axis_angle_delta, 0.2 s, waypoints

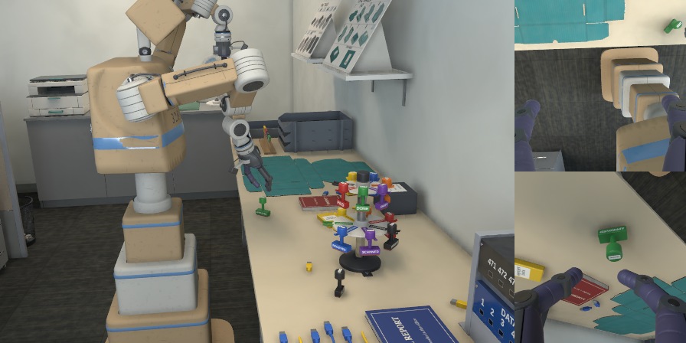R 364 -47 114, 35 26 -90, -59 80 0, 37, tips 0 -27 146, 0 26 147. L 265 250 412, 0 0 -100, 0 -100 0, 126, tips 0 75 146, 0 -74 147. Base. Camera 218 -1570 635, 8 95 -29, 100 -9 -3

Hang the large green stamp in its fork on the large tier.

right position: -1.1 1.5 -0.7; rotation: 0.05 0.03 1.00 4.2; gripper: 3.7; thumb: 0.0 0.0 0.0; index: 0.0 0.0 0.0
left position: 0.0 0.0 0.0
base: 0.0 0.0 0.0
